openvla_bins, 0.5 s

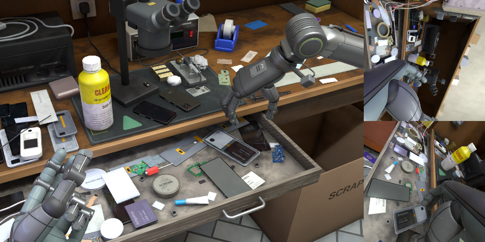R 176 -13 1037, 11 67 74, -99 9 6, 69, tips 18 12 148, 28 99 149, 7 99 149, -12 48 79, -26 46 71. L -144 54 540, 41 -86 30, 45 -10 -89, 86, tips 18 -4 148, 28 -108 149, 8 -108 149, -12 -48 78, -25 -47 71. Camera 749, 2 -80 -60

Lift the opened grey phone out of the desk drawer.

123 142 129 111 80 88 155 128 128 128 128 128 128 128 128 128 128 128 128 128 128 128 131 115 127 137 142 125 192 128 128 128 128 128 128 128 128 128 128 128 128 128 128 128
